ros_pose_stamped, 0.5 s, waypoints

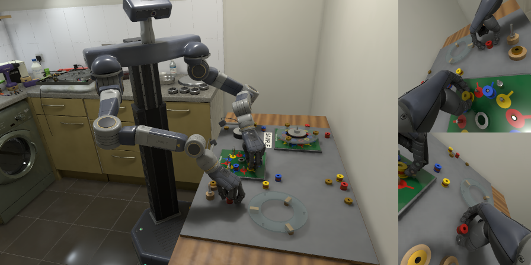R 604 39 31, 0 0 -100, 77 64 0, 32, tips 15 24 124, 23 71 126, 6 71 125, -10 40 65, -21 39 59. L 496 214 51, 0 0 -100, -99 17 0, 17, tips 15 -31 124, 24 -62 125, 6 -63 126, -10 -42 58, -21 -41 52. Base. Camera 1269 -397 707, -80 40 -45, 47 88 -6
right_pose: {position: {x: 0.6040, y: 0.0386, z: 0.0314}, orientation: {x: -0.423, y: -0.906, z: 0.002, w: 0.000}}
right_gripper: {position: 0.0320}
right_thumb: {thumb_x: 0.0153, thumb_y: 0.0240, thumb_z: 0.1238}
right_index: {index_x: 0.0233, index_y: 0.0710, index_z: 0.1256}
right_middle: {middle_x: 0.0063, middle_y: 0.0710, middle_z: 0.1246}
right_ring: {ring_x: -0.0100, ring_y: 0.0401, ring_z: 0.0654}
right_little: {little_x: -0.0212, little_y: 0.0391, little_z: 0.0592}
left_pose: {position: {x: 0.4956, y: 0.2143, z: 0.0510}, orientation: {x: 0.643, y: -0.766, z: 0.002, w: 0.001}}
left_gripper: {position: 0.0171}
left_thumb: {thumb_x: 0.0155, thumb_y: -0.0307, thumb_z: 0.1242}
left_index: {index_x: 0.0240, index_y: -0.0622, index_z: 0.1254}
left_middle: {middle_x: 0.0061, middle_y: -0.0633, middle_z: 0.1255}
left_ring: {ring_x: -0.0103, ring_y: -0.0419, ring_z: 0.0581}
left_little: {little_x: -0.0214, little_y: -0.0408, little_z: 0.0525}
base: {forward: 0.0000, left: 0.0000, turn_left: 0.000}

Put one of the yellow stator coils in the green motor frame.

right_pose: {position: {x: 0.6041, y: 0.0384, z: 0.0319}, orientation: {x: -0.427, y: -0.904, z: 0.002, w: 0.000}}
right_gripper: {position: 0.0218}
right_thumb: {thumb_x: 0.0152, thumb_y: 0.0303, thumb_z: 0.1249}
right_index: {index_x: 0.0233, index_y: 0.0647, index_z: 0.1258}
right_middle: {middle_x: 0.0064, middle_y: 0.0659, middle_z: 0.1256}
right_ring: {ring_x: -0.0100, ring_y: 0.0402, ring_z: 0.0659}
right_little: {little_x: -0.0213, little_y: 0.0388, little_z: 0.0592}
left_pose: {position: {x: 0.4956, y: 0.2140, z: 0.0473}, orientation: {x: 0.642, y: -0.767, z: 0.003, w: 0.001}}
left_gripper: {position: 0.0020}
left_thumb: {thumb_x: 0.0157, thumb_y: -0.0332, thumb_z: 0.1239}
left_index: {index_x: 0.0233, index_y: -0.0606, index_z: 0.1249}
left_middle: {middle_x: 0.0061, middle_y: -0.0626, middle_z: 0.1251}
left_ring: {ring_x: -0.0103, ring_y: -0.0424, ring_z: 0.0573}
left_little: {little_x: -0.0210, little_y: -0.0408, little_z: 0.0525}
base: {forward: 0.0000, left: -0.0001, turn_left: 0.000}
